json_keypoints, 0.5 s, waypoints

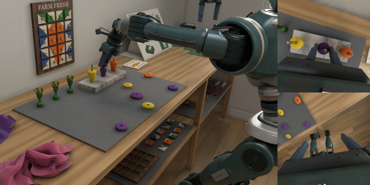R 396 -130 1143, 0 0 -100, 0 -100 0, 110. L 679 263 909, 40 14 -91, 32 -95 0, 38. Base. Camera -383 1031 1366, 66 -63 -42, -67 -74 6
{"right": {"points": [395.7, -130.3, 1263.0, 395.7, -65.1, 1143.0, 395.6, -195.1, 1142.9]}, "left": {"points": [630.9, 246.3, 1017.2, 688.6, 235.3, 908.7, 669.7, 290.1, 908.5]}, "base": [0.0, 0.0, 0.000]}

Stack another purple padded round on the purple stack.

{"left": {"points": [630.6, 246.2, 1006.5, 682.2, 253.1, 897.9, 675.7, 272.0, 897.9]}, "base": [-0.1, -0.1, 0.000]}
